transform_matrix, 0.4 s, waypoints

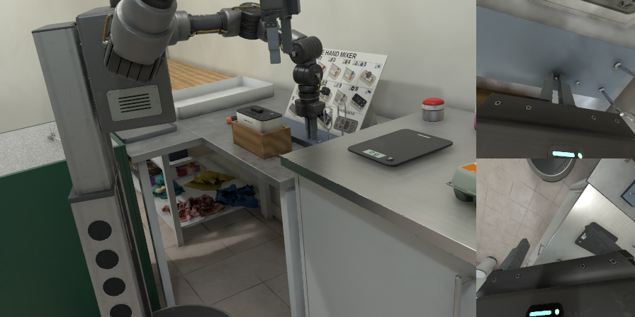R 380 -259 400, 0 0 -100, 46 89 0, 110. L 570 192 35, 0 0 -100, 32 -95 0, 11. Base. Camera 133 -1268 568, 11 93 -36, 98 -17 -12
right matrix: -0.890 0.456 0.002 0.380 0.456 0.890 -0.003 -0.259 -0.003 -0.001 -1.000 0.400; gripper: 0.110
left matrix: 0.948 0.318 0.000 0.570 0.318 -0.948 0.000 0.192 0.000 0.000 -1.000 0.035; gripper: 0.011
base: 0.000 0.000 0.000

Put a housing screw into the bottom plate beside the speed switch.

left matrix: 0.949 0.316 0.004 0.570 0.316 -0.949 0.000 0.192 0.004 0.001 -1.000 0.043; gripper: 0.000
